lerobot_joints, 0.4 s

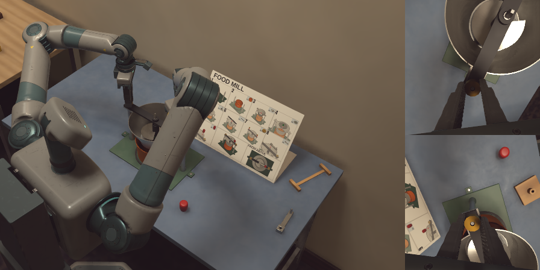R joints 142 1 -138 102 149 -53 165, 534 2 218, 0 0 -100, -94 34 0, 29. L joints 111 53 -93 120 -73 96 -163, 498 270 218, 0 0 -100, -76 -65 0, 27. Torso joints 620. Base. Camera -331 -862 1498, 51 46 -73, 70 -72 4
{"right_j1.pos": 142.2, "right_j2.pos": 0.8, "right_j3.pos": -138.4, "right_j4.pos": 101.8, "right_j5.pos": 148.6, "right_j6.pos": -52.6, "right_j7.pos": 164.5, "right_grip.pos": 23, "left_j1.pos": 110.8, "left_j2.pos": 53.2, "left_j3.pos": -92.8, "left_j4.pos": 119.5, "left_j5.pos": -72.5, "left_j6.pos": 96.0, "left_j7.pos": -162.5, "left_grip.pos": 21, "t1.pos": 619.8, "forward.pos": 0.0, "left.pos": 0.0, "turn_left.pos": 0.0}

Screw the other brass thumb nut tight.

{"right_j1.pos": 141.9, "right_j2.pos": 1.1, "right_j3.pos": -137.7, "right_j4.pos": 102.1, "right_j5.pos": 147.2, "right_j6.pos": -52.8, "right_j7.pos": 162.7, "right_grip.pos": 31, "left_j1.pos": 111.0, "left_j2.pos": 53.2, "left_j3.pos": -93.0, "left_j4.pos": 119.8, "left_j5.pos": -72.7, "left_j6.pos": 95.8, "left_j7.pos": -159.4, "left_grip.pos": 31, "t1.pos": 619.8, "forward.pos": 0.0, "left.pos": -0.1, "turn_left.pos": 0.0}
